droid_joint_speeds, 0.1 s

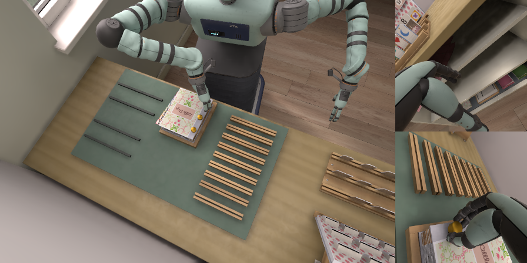R joints 126 50 -106 139 -150 70 -97, 405 -18 854, 0 0 -100, 87 50 0, 19, tips 12 24 105, 18 56 106, 3 55 105. L joints -50 49 37 125 85 -46 1, 247 505 720, -1 0 -100, -100 0 1, 81, tips 13 10 103, 18 -89 104, 3 -90 105. Torso joints 136. Base. Camera 886 182 1832, -34 -19 -92, -26 96 -10

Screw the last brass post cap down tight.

[0.00, 0.00, 0.00, 0.00, 0.00, 0.00, 0.00, 0.98, 0.000, -0.031, -0.010, 0.000, -0.016, 0.000, 0.000, -0.017, 0.000, 0.00, 0.00, 0.00, 0.00, 0.00, 0.00, 0.00, 0.00, 0.000, 0.000, 0.000, 0.000, 0.000, 0.000, 0.000, 0.000, 0.000, 0.000, 0.000, 0.000, 0.00]
